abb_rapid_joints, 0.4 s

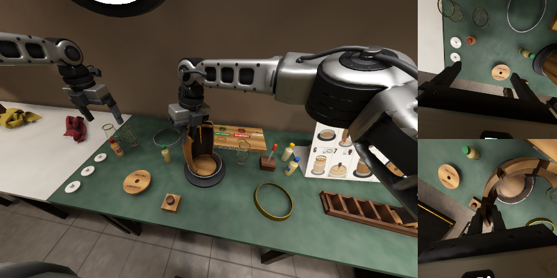R joints 99 -11 -104 57 -63 78 20, 441 137 227, -14 14 -98, 68 -70 -20, 20. L joints -48 123 31 78 117 -75 7, 470 450 253, 0 0 -100, 0 -100 0, 110. Torso joints 469. Base. Camera 121 13 546, 72 12 -69, 16 -99 0
T_ROB_R: MoveAbsJ [99.3,-11.1,-103.5,57.0,-63.1,78.2,20.0], vmax, fine, tool0;
T_ROB_R: g_MoveTo 20.2;
T_ROB_L: MoveAbsJ [-47.5,123.5,31.2,78.3,116.6,-75.1,6.6], vmax, fine, tool0;
T_ROB_L: g_MoveTo 110.0;
Set_torso [468.6];
Set_base [0.0,0.0,0.0];

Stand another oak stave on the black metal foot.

T_ROB_R: MoveAbsJ [97.7,-11.7,-105.7,56.8,-63.6,76.0,19.6], vmax, fine, tool0;
T_ROB_R: g_MoveTo 0.2;
T_ROB_L: MoveAbsJ [-47.6,123.5,31.2,78.3,116.6,-75.1,6.6], vmax, fine, tool0;
Set_base [0.0,0.1,0.0];
